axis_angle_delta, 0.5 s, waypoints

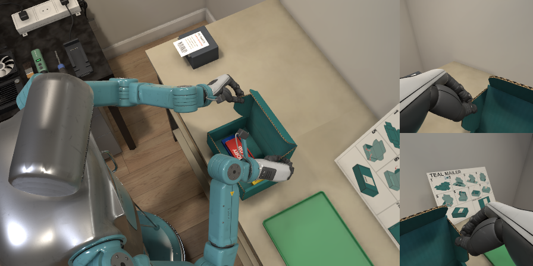R 580 -122 186, 55 38 -74, 58 -82 1, 0, tips 20 39 124, 21 52 124, 8 50 124. L 580 115 186, 55 -39 -74, -58 -82 0, 0, tips 18 -39 124, 21 -52 126, 7 -50 124. Base. Camera 232 -436 1209, 16 43 -89, 89 -44 -6

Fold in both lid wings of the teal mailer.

right position: -2.1 0.1 -1.0; rotation: 0.03 0.05 1.00 3.7; thumb: -0.1 3.6 -2.0; index: -0.1 -2.4 -1.3; middle: -0.3 -1.1 -0.6
left position: -2.4 -1.2 -1.0; rotation: -0.01 -0.03 -1.00 1.5; thumb: 0.2 -3.7 -2.1; index: -0.3 2.8 -1.6; middle: -0.3 1.1 -0.7
base: 0.0 0.0 0.0
